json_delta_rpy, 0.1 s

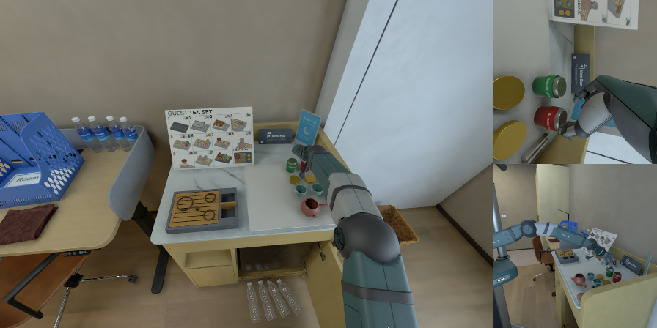R 544 667 97, 63 7 -78, -7 100 4, 38, tips 15 10 124, 15 83 125, 6 44 74. Base. Head 60 45. Camera -19 244 695, 35 62 -70, 87 -50 0

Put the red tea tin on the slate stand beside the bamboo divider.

{"arm": {"position": {"x": 8.2, "y": -0.3, "z": -0.1}, "rotation": {"roll": -0.5, "pitch": -1.0, "yaw": 0.2}}}
